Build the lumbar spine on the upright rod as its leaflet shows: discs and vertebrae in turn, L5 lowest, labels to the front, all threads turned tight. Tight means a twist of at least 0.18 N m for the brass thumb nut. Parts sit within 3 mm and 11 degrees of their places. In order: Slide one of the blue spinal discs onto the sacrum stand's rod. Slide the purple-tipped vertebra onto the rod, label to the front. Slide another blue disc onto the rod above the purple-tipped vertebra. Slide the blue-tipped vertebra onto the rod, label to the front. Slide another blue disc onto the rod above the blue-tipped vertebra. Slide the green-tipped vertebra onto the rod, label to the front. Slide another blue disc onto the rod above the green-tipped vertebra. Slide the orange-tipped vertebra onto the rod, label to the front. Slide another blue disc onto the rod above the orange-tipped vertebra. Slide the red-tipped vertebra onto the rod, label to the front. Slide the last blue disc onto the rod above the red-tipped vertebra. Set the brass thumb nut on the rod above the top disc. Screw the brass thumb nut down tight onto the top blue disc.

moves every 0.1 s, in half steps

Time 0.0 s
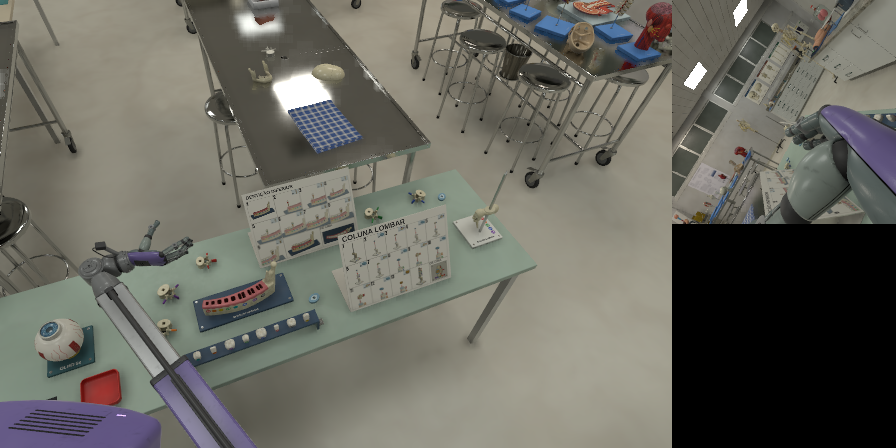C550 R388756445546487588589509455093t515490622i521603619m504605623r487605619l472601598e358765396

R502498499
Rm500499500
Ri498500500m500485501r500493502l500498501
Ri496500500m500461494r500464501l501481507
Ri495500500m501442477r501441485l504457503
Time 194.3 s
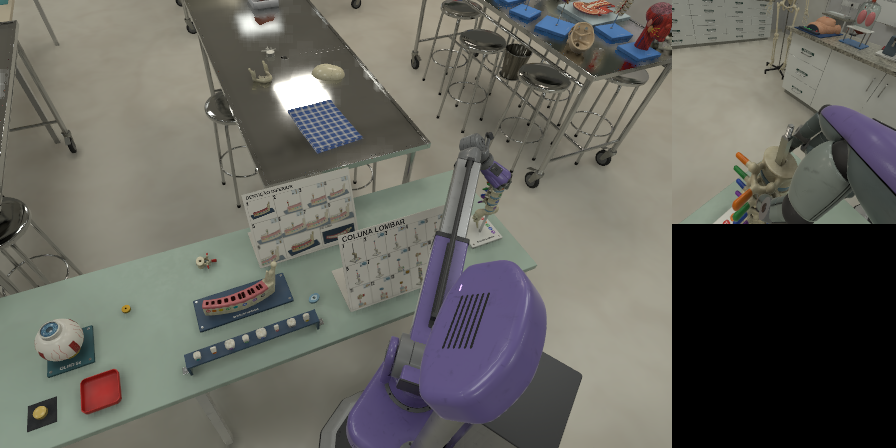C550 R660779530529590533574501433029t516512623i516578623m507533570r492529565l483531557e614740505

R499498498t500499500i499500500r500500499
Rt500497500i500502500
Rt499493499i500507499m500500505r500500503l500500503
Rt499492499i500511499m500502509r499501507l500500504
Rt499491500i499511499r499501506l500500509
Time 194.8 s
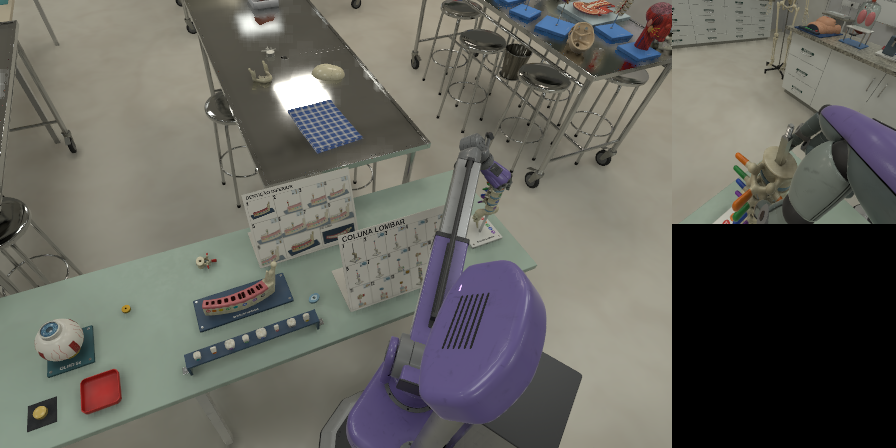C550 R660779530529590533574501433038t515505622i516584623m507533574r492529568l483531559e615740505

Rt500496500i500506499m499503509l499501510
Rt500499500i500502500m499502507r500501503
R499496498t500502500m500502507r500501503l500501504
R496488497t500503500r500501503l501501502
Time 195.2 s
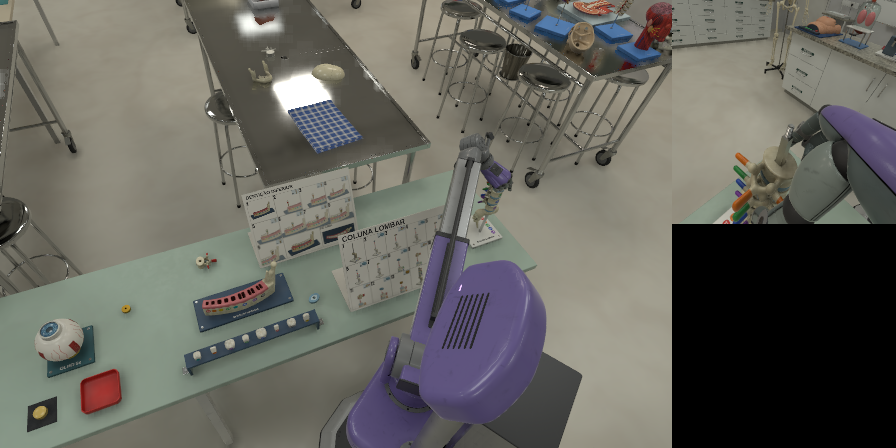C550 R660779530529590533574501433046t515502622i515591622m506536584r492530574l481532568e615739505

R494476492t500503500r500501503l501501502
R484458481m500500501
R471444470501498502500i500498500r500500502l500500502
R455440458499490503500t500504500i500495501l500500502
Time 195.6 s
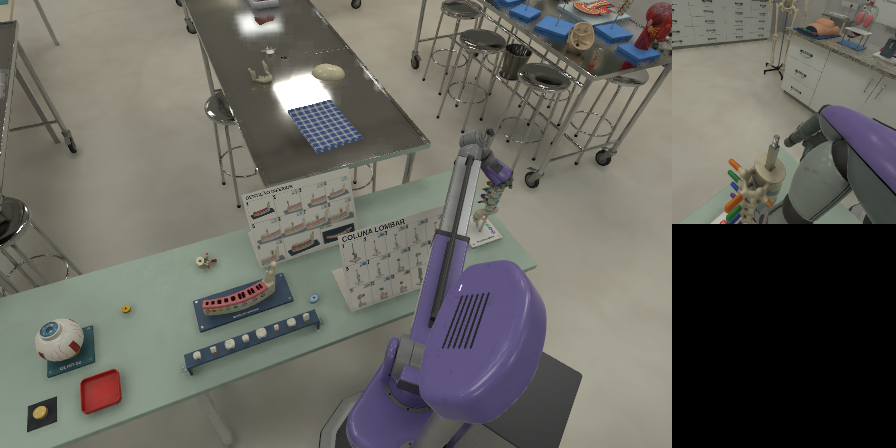C550 R657773527528590534574502433044t515504622i515590622m507536586r492531577l482532569e612734503

R443444451496482505500i500496501
R437450449491474505500
R438456455489470506500t500499500i500498500
R453468466492474506500t500505500i500492501m500499499r500500498l501500499
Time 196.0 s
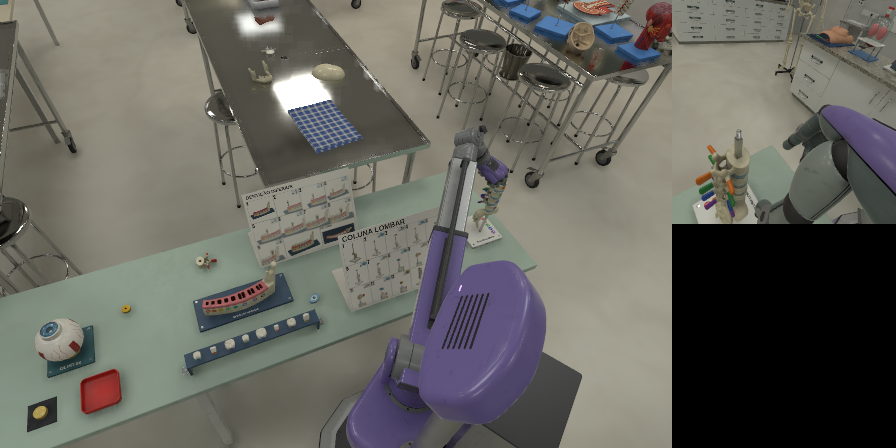C550 R647764519522592533582501443038t515508622i516586623m507536587r492531578l482532571e604725491

R467478479494482505500t500499500i499500500m499500500r499500500l501500500
R483488489496490502500t500501500i500501500
R494494497498496501500i500504500
R499498498t500501500i500502500m500500501
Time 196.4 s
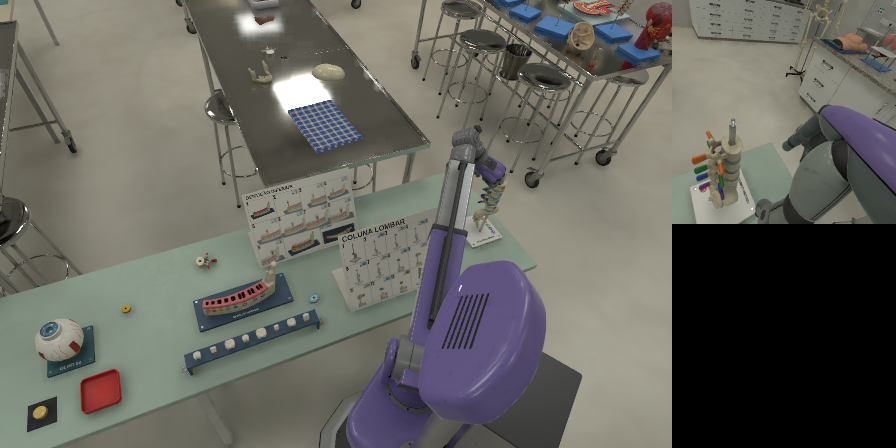C550 R642761515516593532588502452037t515508622i515584623m506536586r491531578l482532570e601722486

hold
hold
B501502500
B505507500
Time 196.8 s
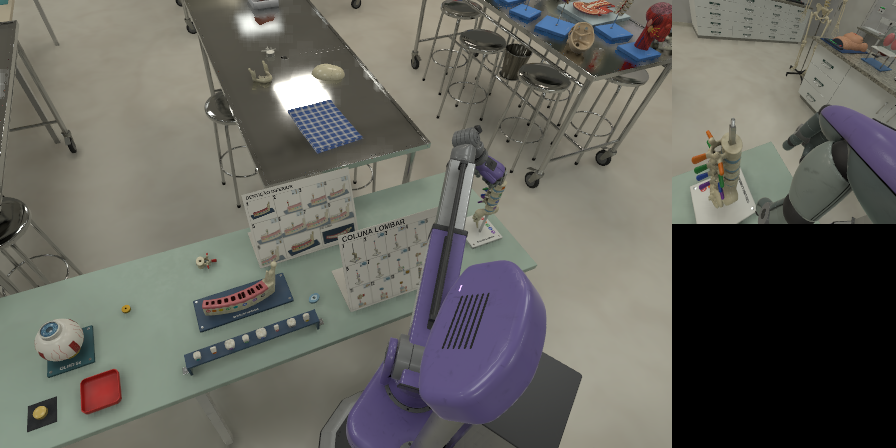C550 R641761515515593532588502452036t515509622i515586623m506536587r491531578l482532570e601722486

B509515500
B514523501
B518530501
B522536501
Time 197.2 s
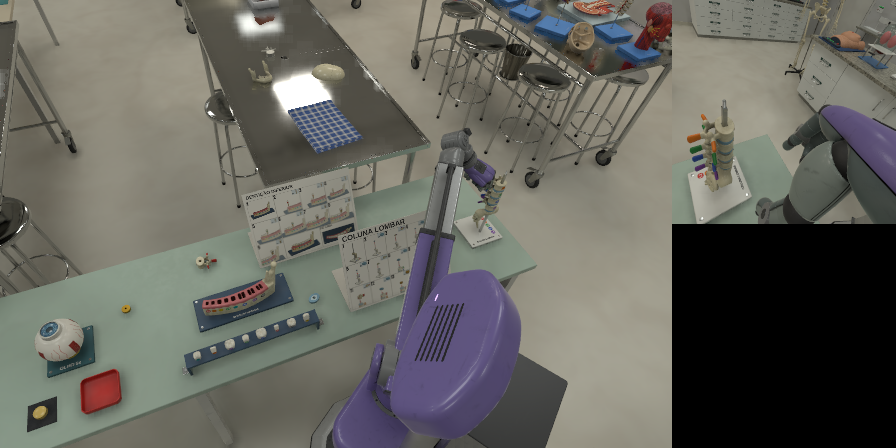C550 R630761510515593532588502453036t515509622i515586623m506536587r491531578l482532570e591722482

B526543501
B529548501
B532553501
B535557502
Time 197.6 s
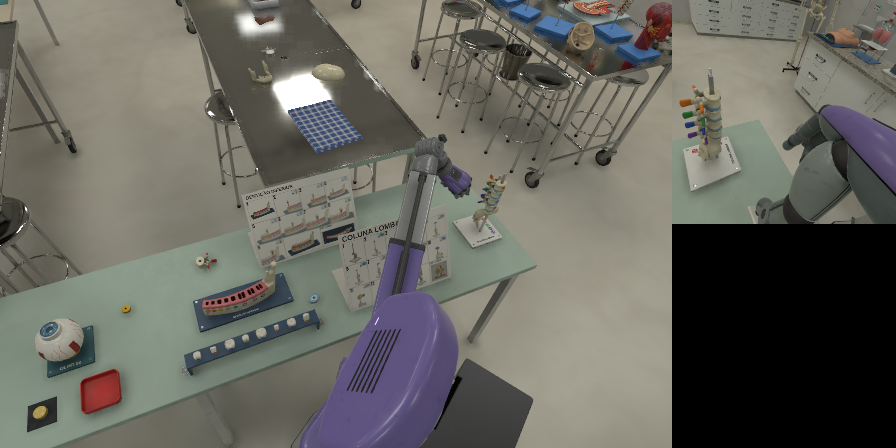C550 R607761501515593532588502453036t515509622i515586623m506536587r491531578l482532570e570722473

B537559502
B537561501
B538562501
B539564502
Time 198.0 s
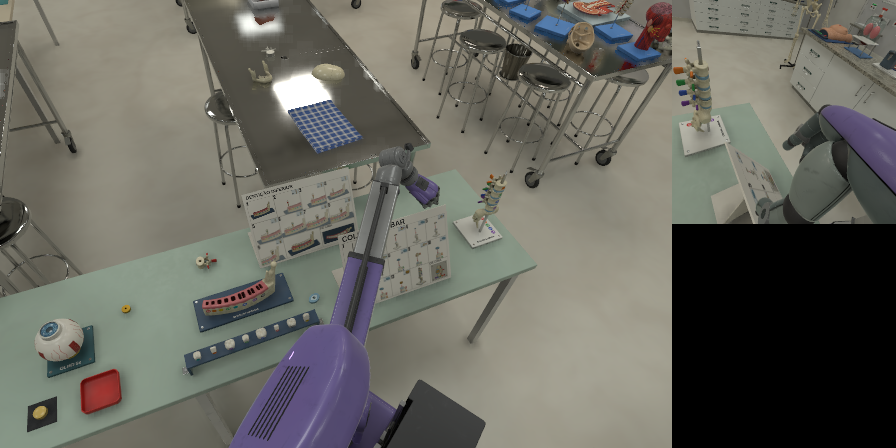C550 R579761489515593532588502453036t515509622i515586623m506536587r491531578l482532570e542722461

B538562502
B536560501
B536559501
B533554502
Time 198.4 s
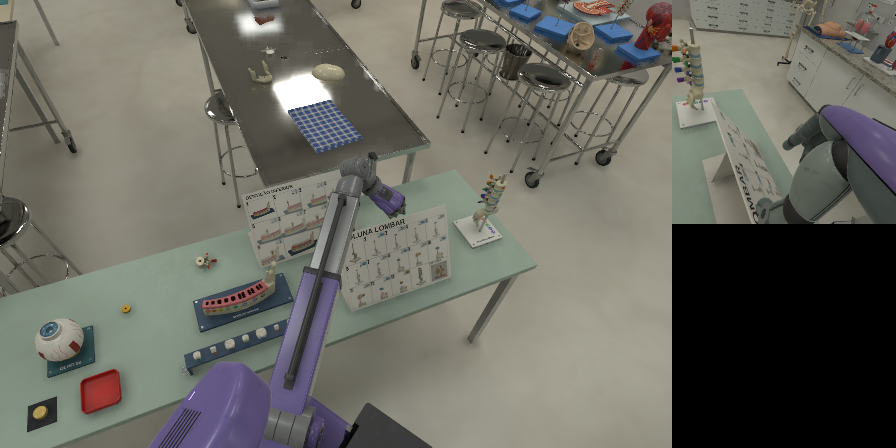C550 R551761478515593532589502454036t515509622i515586623m506536587r491531578l482532570e515722450

B530549502
B527545501
B523538501
B520533501
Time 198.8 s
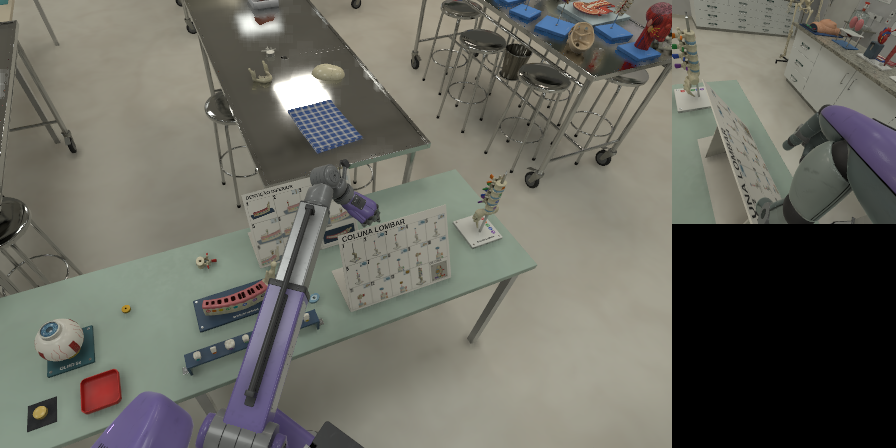C550 R534761470515593532589502454036t515509622i515586623m506536587r491531578l482532570e494722441

B515525501
B511518500
B506510500
hold
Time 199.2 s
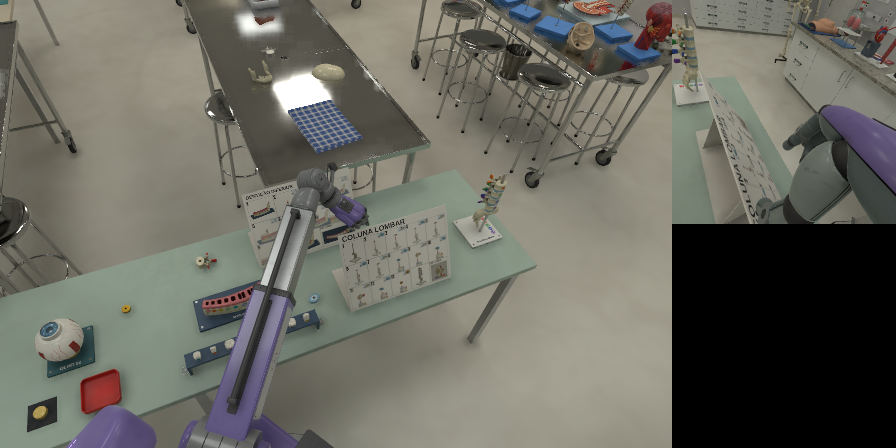C550 R525761466515593533589502454036t515509622i515586623m506536587r491531578l482532570e485722437

hold
hold
hold
R497498499
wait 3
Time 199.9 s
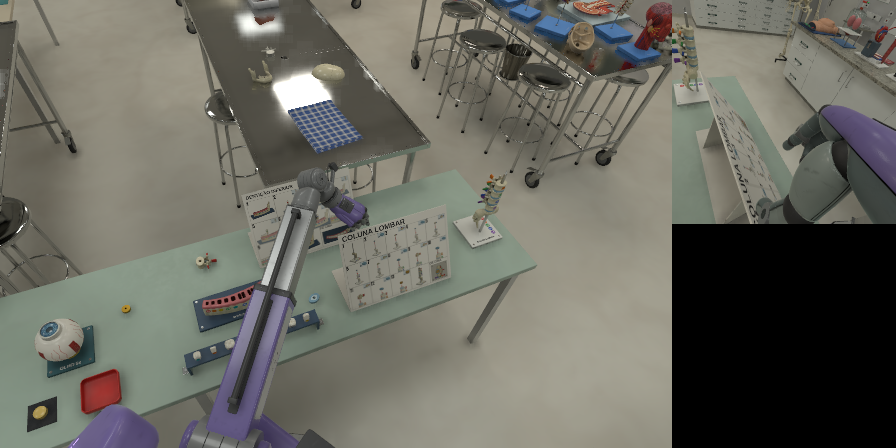C550 R525761467515593532589502454036t515509622i515586623m506536587r491531578l482532570e485722437

R495508507498496501500
R490520519496492502500
R483538541493484504500
R476554558491476505500
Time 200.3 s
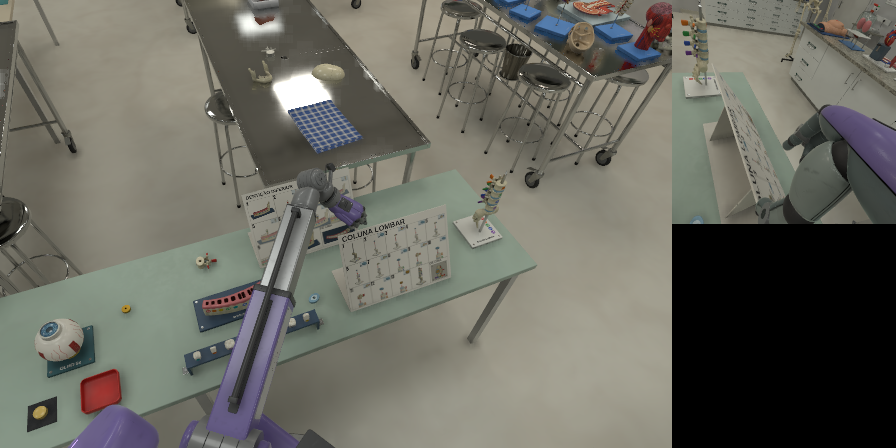C550 R523766472511595530592502460036t515509622i515586623m506536587r491531578l482532570e485725440

R469568570488470504500
R466574574487468505500
R464578578487466505500
R465578577486468503500
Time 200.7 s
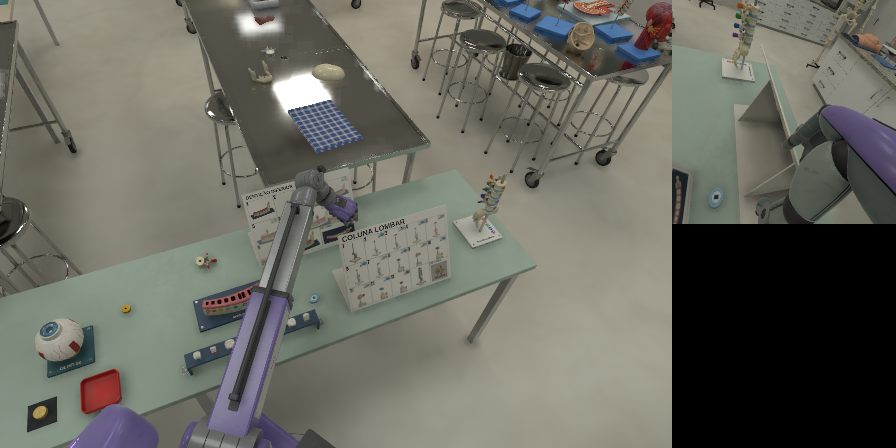C550 R517780486503597523598502480036t515509622i515586623m506536587r491531578l482532570e482735451

R471582569488468502500
R479588558489470501500
R487598540492472502500
R492608529492472502500
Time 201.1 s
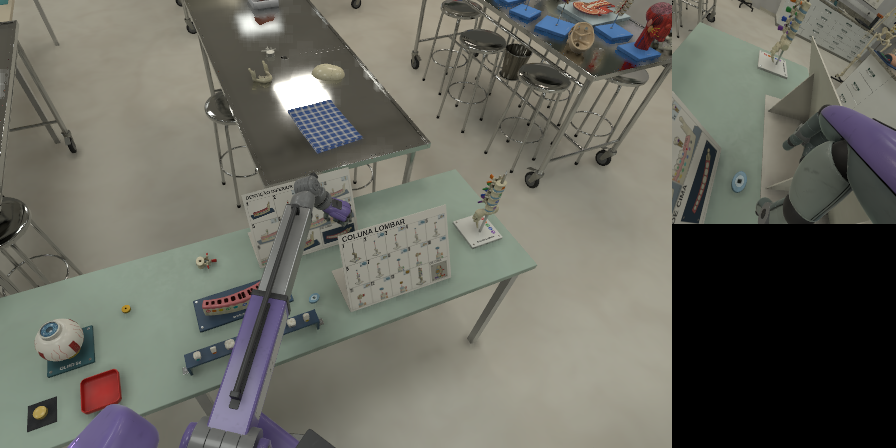C550 R513798497498599515600502499036t515509622i515586623m506536587r491531578l482532570e481749460

R499610519494474501500
R499612516493476499500
R500608513495476498500
R499598512495478498500
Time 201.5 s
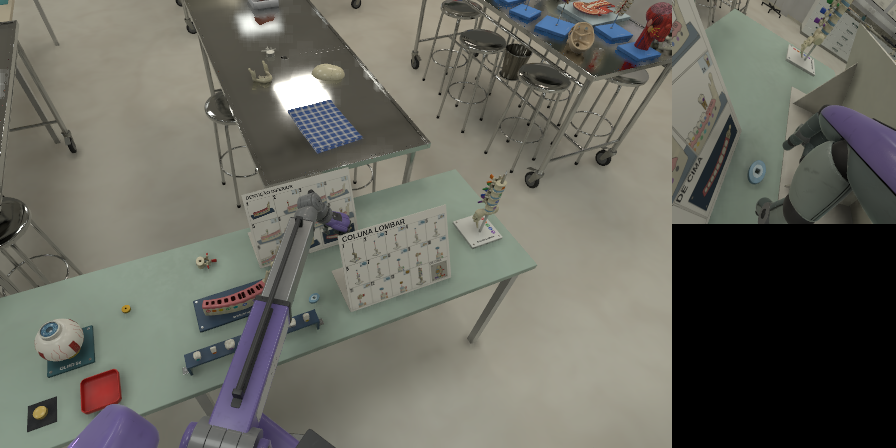C550 R513820500496599510599502515036t515509622i515586623m506536587r491531578l482532570e482767462

R500574509496484500500
R500550504498490501500
R501522502500494500500
hold
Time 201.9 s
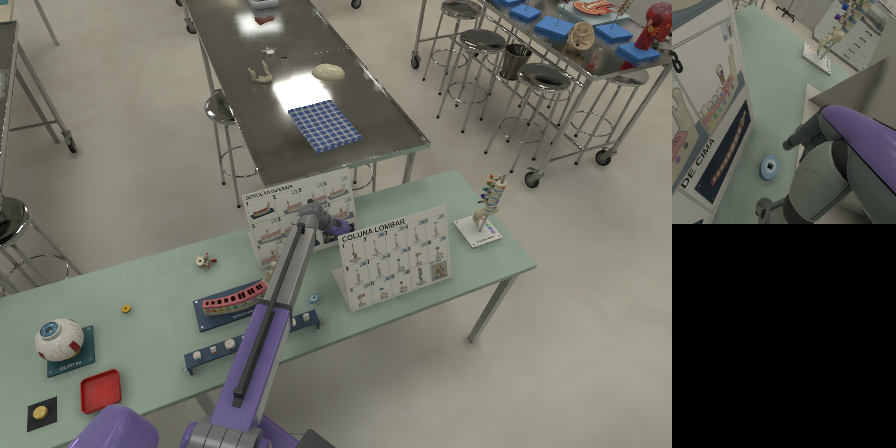C550 R513829501496600508598503522036t515509622i515586623m506536587r491531578l482532570e484777463

hold
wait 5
R510508497
R521524498
R539548498500496500500
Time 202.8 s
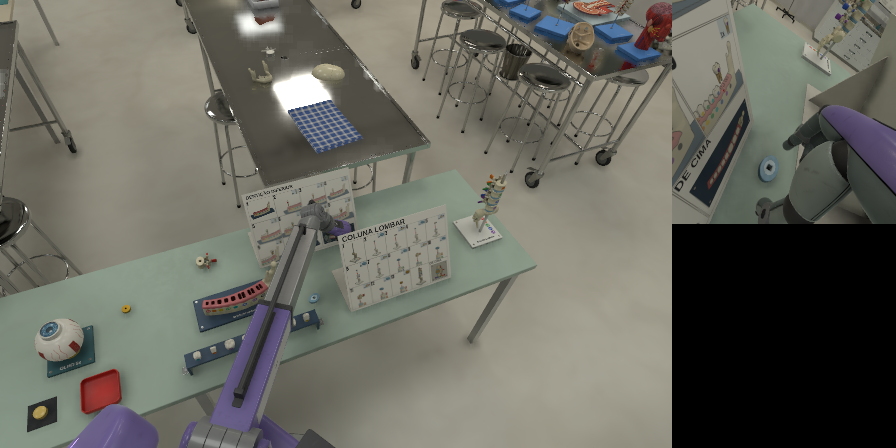C550 R515831501496600508598503522036t515509622i515586623m506536587r491531578l482532570e485778463

R550566496
R549574495500494500500
R540568495
R521552496
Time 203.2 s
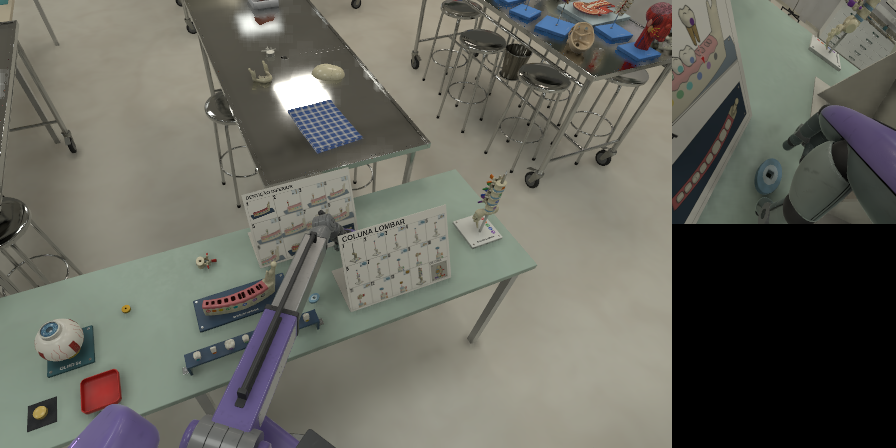C550 R523842500495600507597503525036t515509622i515586623m506536587r491531578l482532570e493790462

R508538498
R502522499
R499510498
R499502498
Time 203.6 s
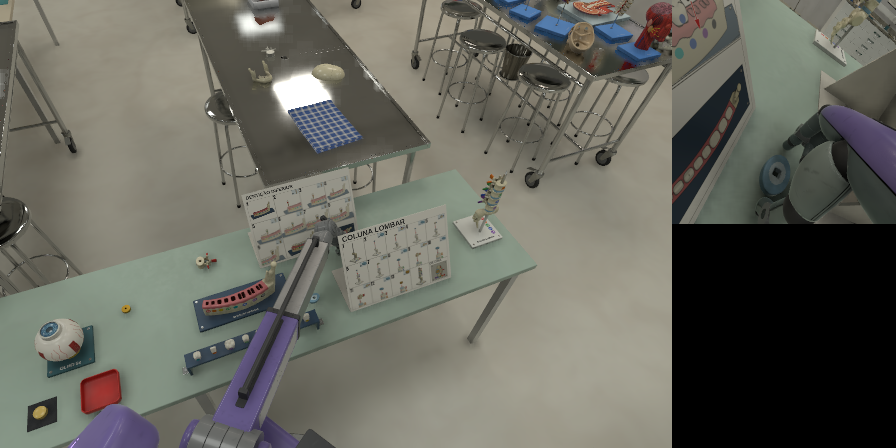C550 R525849500495600508597503525036t515509622i515586623m506536587r491531578l482532570e494795462

hold
hold
Rt500501500i500498500
R499496498t500505500i500494500
Ri500496500
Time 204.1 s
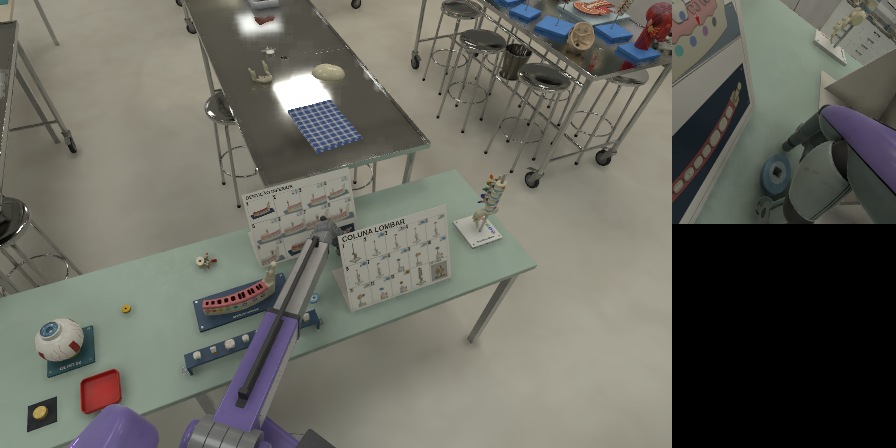C550 R525850500495600508597503525034t515510622i516583623m506536587r491531578l482532570e494795462

Ri500494500
Ri500493500
hold
Rt500502500i499495500
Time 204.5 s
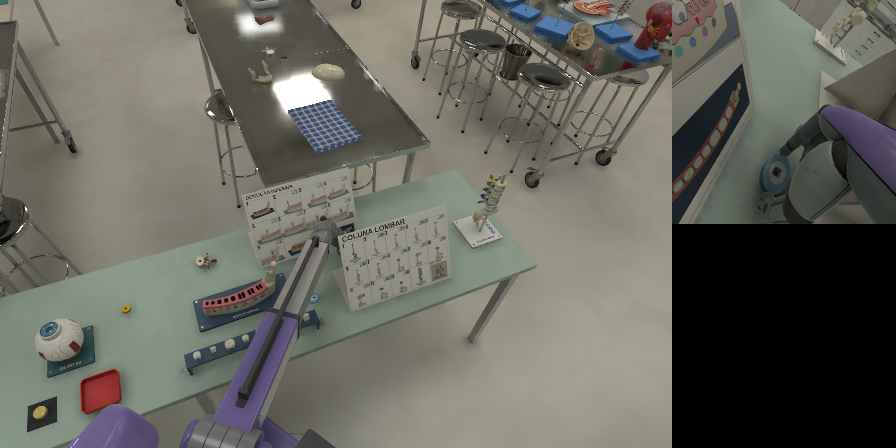C550 R525850500495600508597503525026t515514622i516575623m506536587r491531578l482532570e494795462

Rt500503500i499496500
hold
Rt500501500i500498500m500500499
Rt500505499i501494499m500499497r500499497l501500498
Rt500507499i501493499m501498496r501499496l502499496
Rt500509498i501491499m501498496
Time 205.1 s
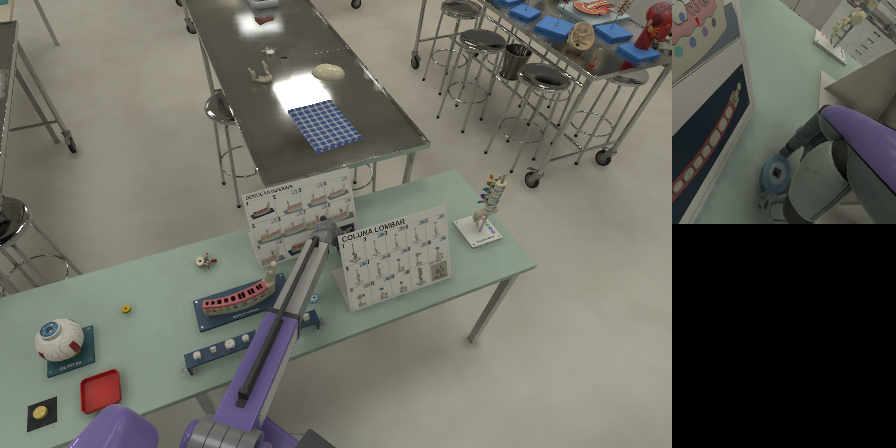C550 R525850500495600508597503525023t515516622i515573623m506535585r491531577l482532569e494795462

Rm500498496r500499496l502499496
Rm500498496r500499496l501499496
Rm500498496r500499496
Rm500499496r500499496l501500497
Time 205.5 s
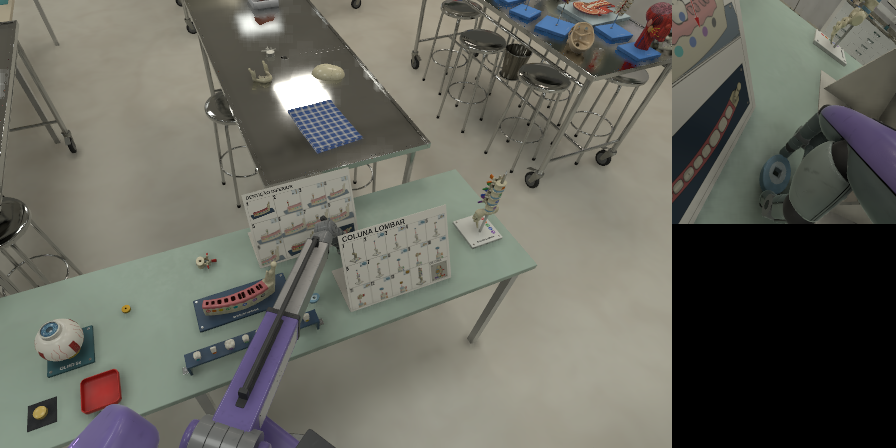C550 R525850500495600508597503525021t515516622i515573623m507533580r492530573l483530563e494795462

R499494498m500499496r500499496l501500498
R499488498
R499470498t501508499m500500497r500499496l500500498
R499446498
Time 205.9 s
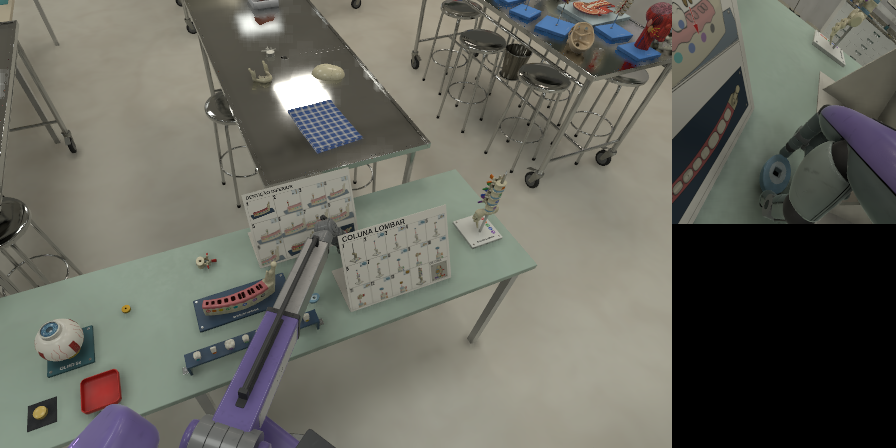C550 R525848500495600508597503525021t515516622i515573623m507532576r492529569l483530561e494793462

R500420500m500500497r500500497l500501499
R502400499500502500500
R504384500500504500500
R505378502500504500500t500508499m500500499r500501498l501500500
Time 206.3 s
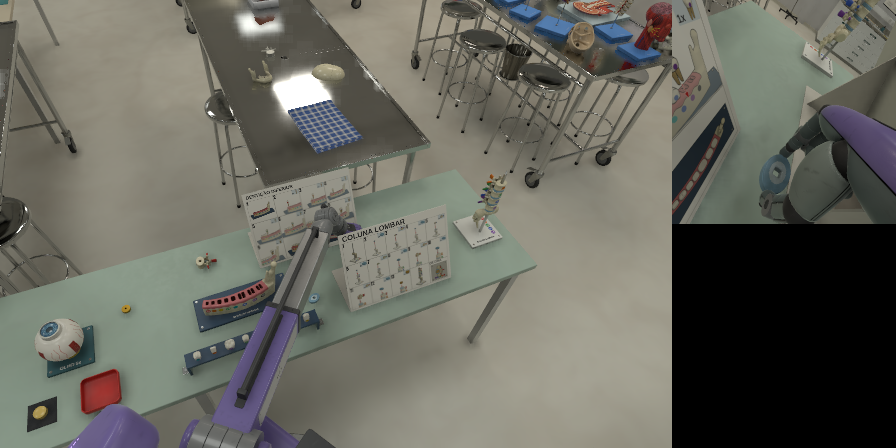C550 R525830500495600508597503524021t515516622i515573623m507532574r492529567l483531559e495778462

R506376503500504500500
R506376503500504500500
R509376500500504500500r499500497
R512378496
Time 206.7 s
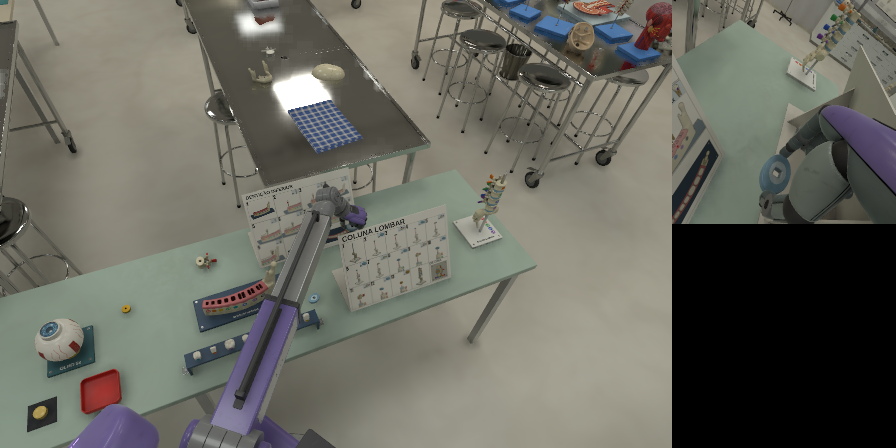C550 R527807501495600508598503521021t515516622i515573623m507532573r492529566l483531559e496758463

R520382487500500500500
R531388473499494498500
R542394460500490500500
R549400452500486500500
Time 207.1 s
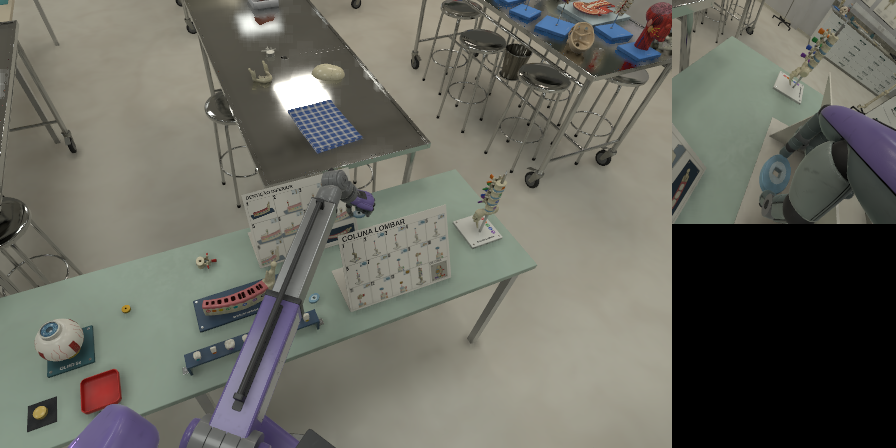C550 R531788498496600508597503523021t515516622i515573623m507532573r492529566l483531558e501739459

R555398449500486500500
R555400446500486500500
R554402447500486500500
R552406448500486500500
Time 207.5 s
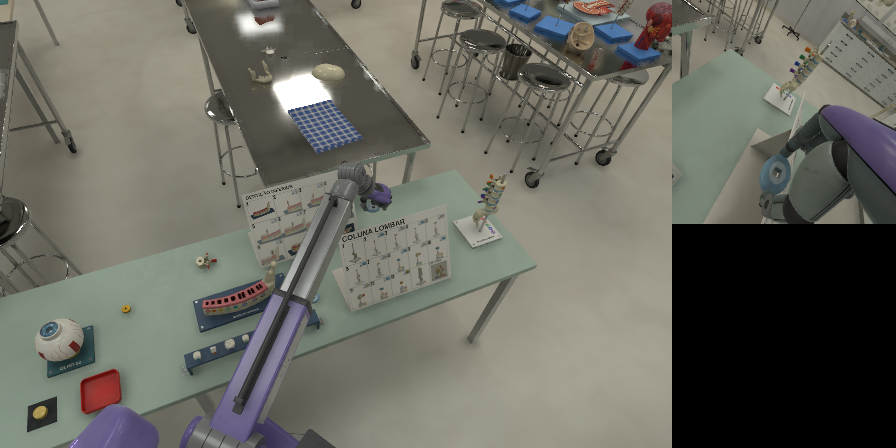C550 R543767487494600507594503533021t515516622i515573623m507532573r492529566l483531558e511723448

R543420457500488500500
R529442469500492500500
R518464482501494497500
hold
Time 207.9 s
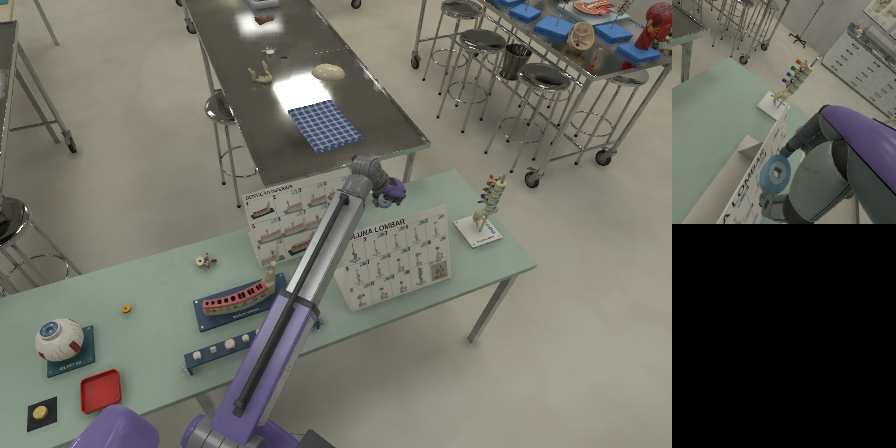C550 R549755481494600507592503539021t515516622i515573623m507532573r492529566l483531558e518713441

R500494496500500500500
hold
hold
hold
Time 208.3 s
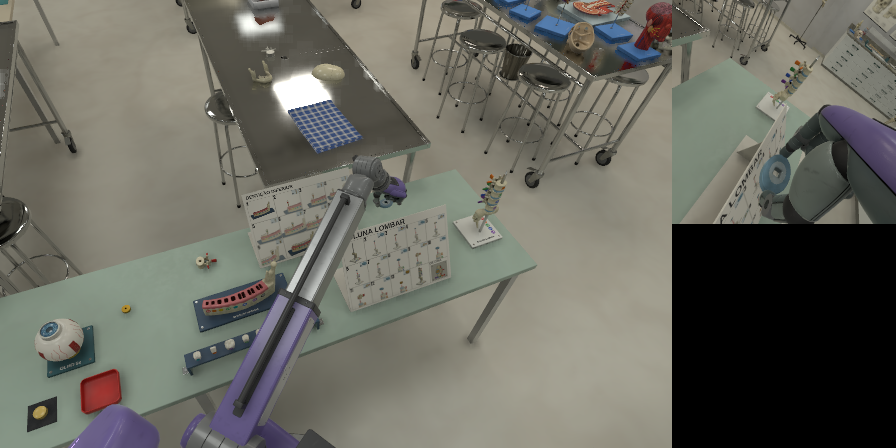C550 R550755480494600507592503539021t515516622i515573623m507532573r492529566l483531558e518712441

B498498500
B495493500
B490487499
B486482499
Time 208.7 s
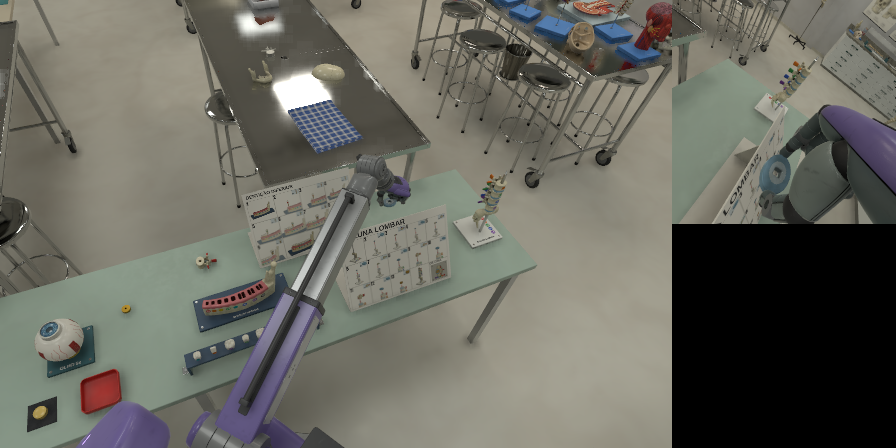C550 R554755482494600507592503539021t515516622i515573623m507532573r492529566l483531558e521712442

B482477498
B479472498
B475468498
B472463498
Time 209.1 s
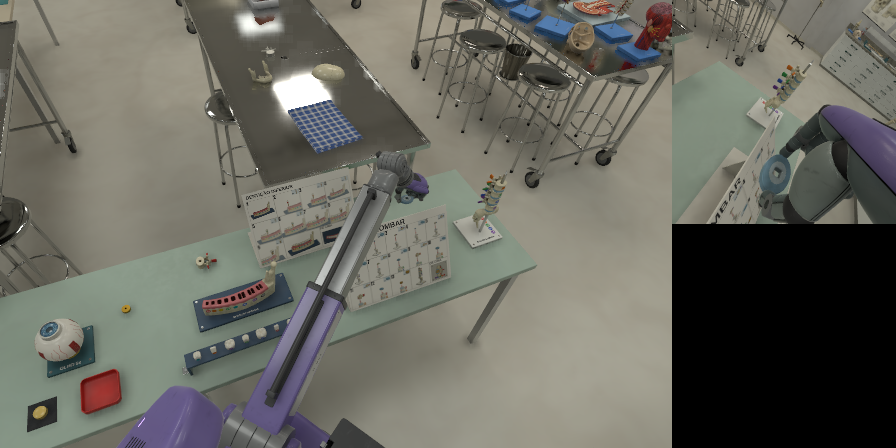C550 R570755486494600507592503538021t515516622i515573623m507532573r492529566l483531558e535712446

B469460497
B467457497
B465454497
B463452497
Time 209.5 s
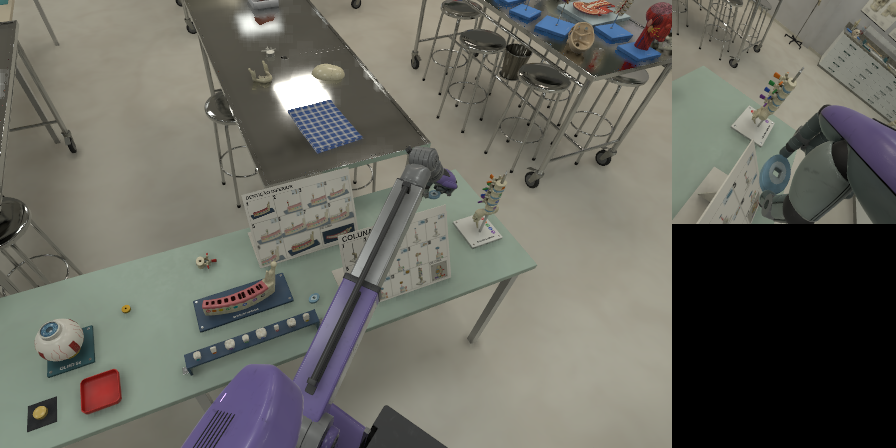C550 R590755491494600507593503538021t515516622i515573623m507532573r492529566l483531558e558712452

B461449497
B461449497
B460448497
B460448496
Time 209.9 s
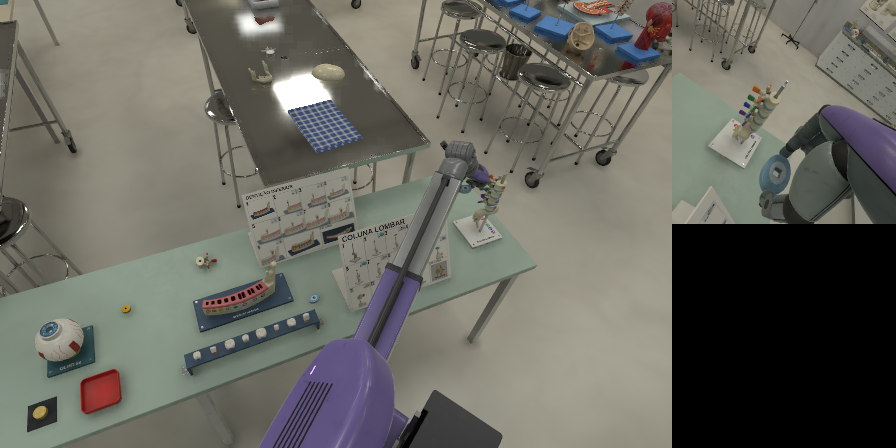C550 R621755499494600507593503537021t515516622i515573623m507532573r492529566l483531558e585712460

B461449496
R497498499 B462450497
B463452497
B465455497
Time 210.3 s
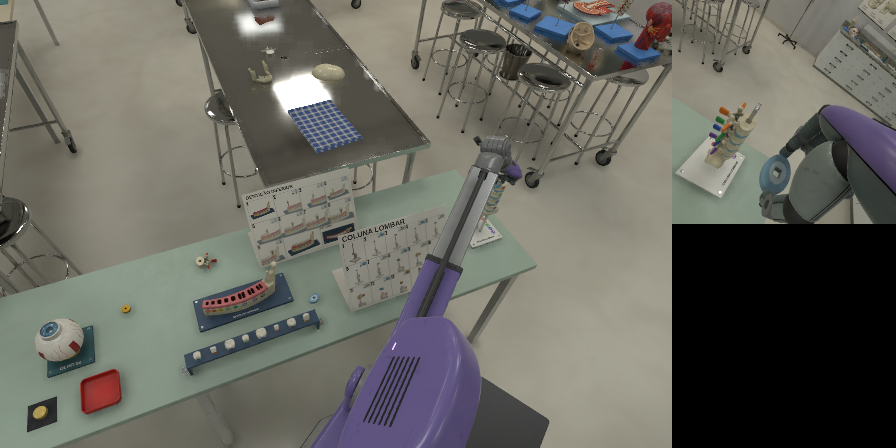C550 R644755505494600507593503536021t515516622i515573623m507532573r492529566l483531558e611712467

B467457497
B470461498
B472464498
B476469498
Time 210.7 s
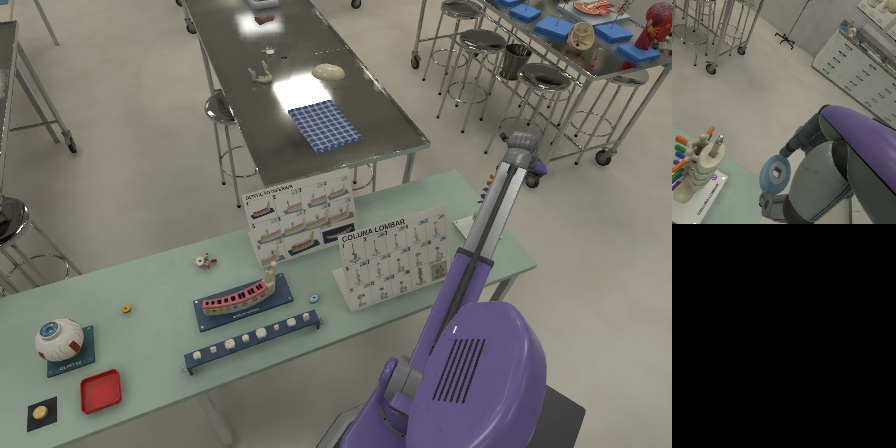C550 R668755511494600507594503535021t515516622i515573623m507532573r492529566l483531558e632712472

B480473498
B483478498
B487483499
B491489499
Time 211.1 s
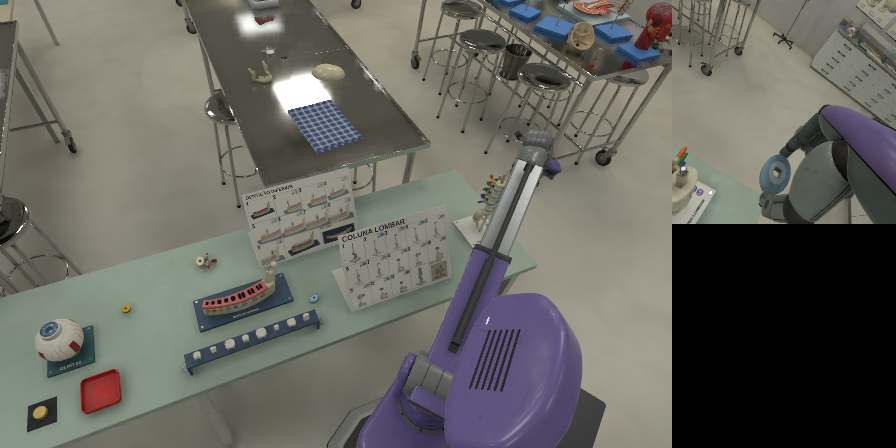C550 R679755513494600507594503535021t515516622i515573623m507532573r492529566l483531558e644712475

B495494500
hold
hold
R496498500
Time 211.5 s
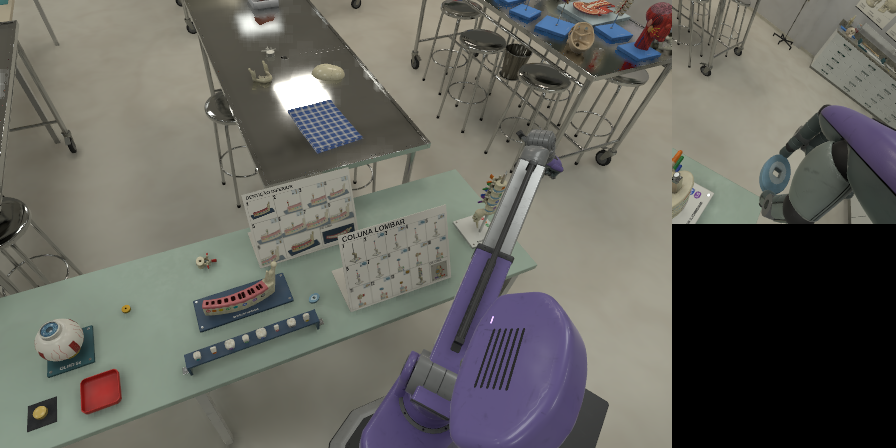C550 R680755513494600507594503535021t515516622i515573623m507532573r492529566l483531558e646712476

R491498505
R484498508
R476500515500498500500
R471500517
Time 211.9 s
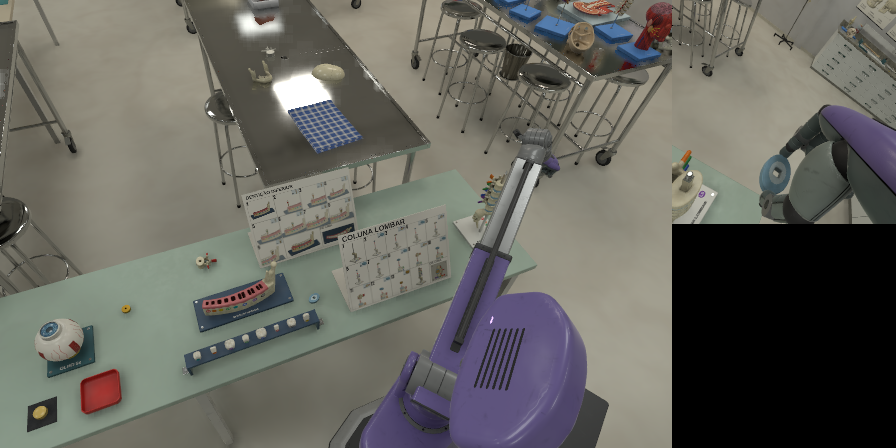C550 R677755515494600507593503535021t515516622i515573623m507532573r492529566l483531558e645712477

R471498517500498500500
R475498513500498500500
hold
R492498502
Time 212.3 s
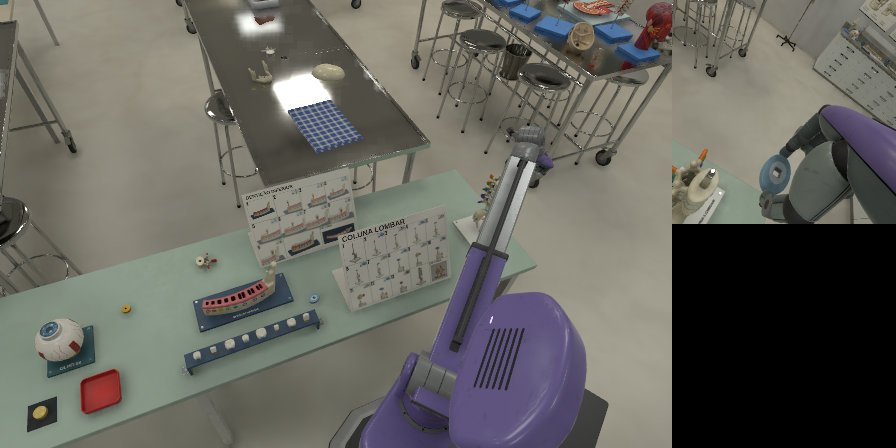C550 R673755518494600507593503536021t515516622i515573623m507532573r492529566l483531558e641713479

Rt499507499i501491499
hold
hold
R490500507502498499500
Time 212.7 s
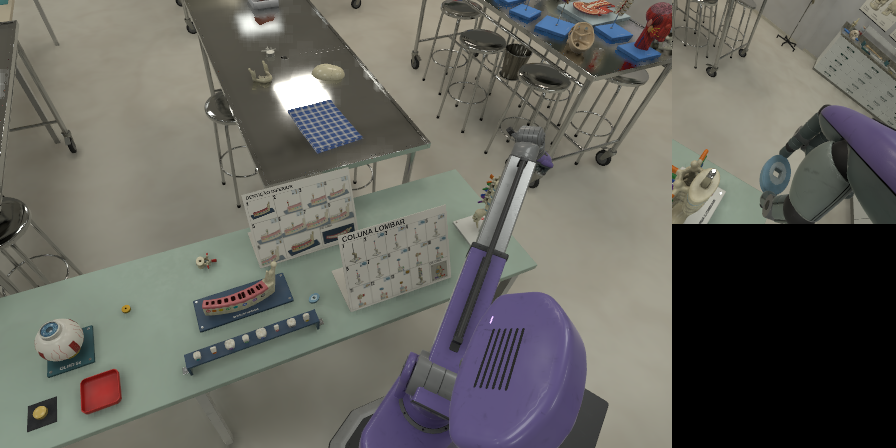C550 R673755518494600507593503536021t514516622i515572623m507532573r492529566l483531558e641713479

R478502518501496497500
R460504536501494497500
R451508548503492496500
R451512548503492496500
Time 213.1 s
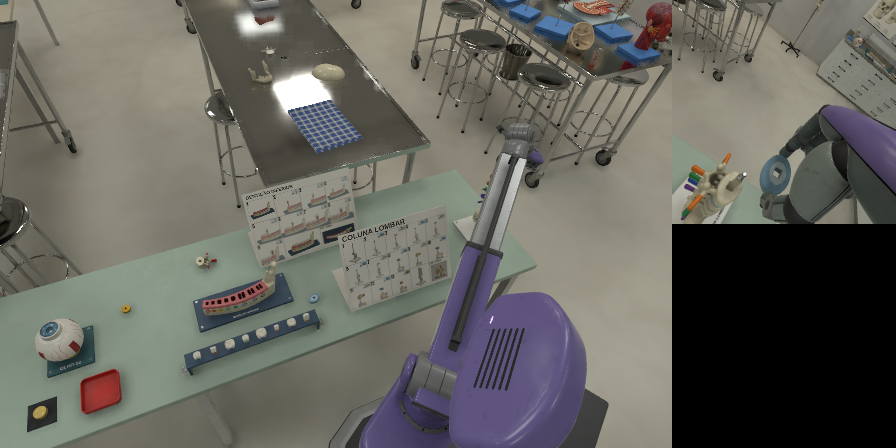C550 R666757525496600508591501540021t514516622i515572623m507532573r492529566l483531558e636714484

R460516536503492496500
R476514519502496499500
R488510506t501508499
R496504500
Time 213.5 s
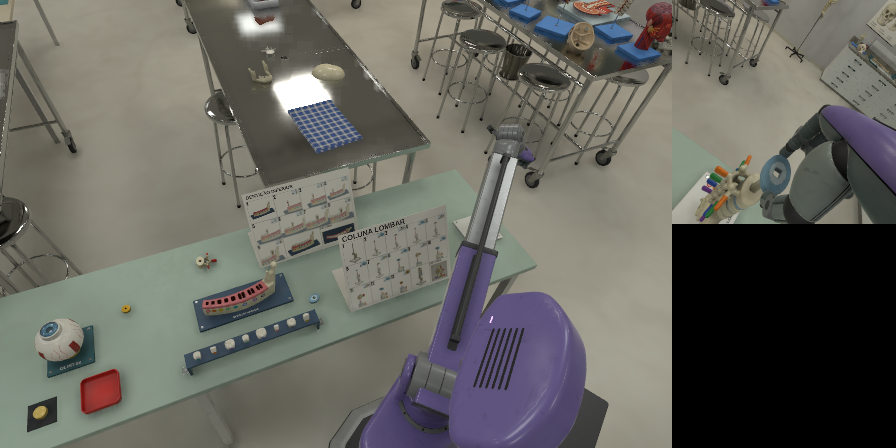C550 R662759529496600508590500543021t514516622i515572623m507532573r492529566l483531558e631717487

hold
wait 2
R501502497
R501504497
R501508497
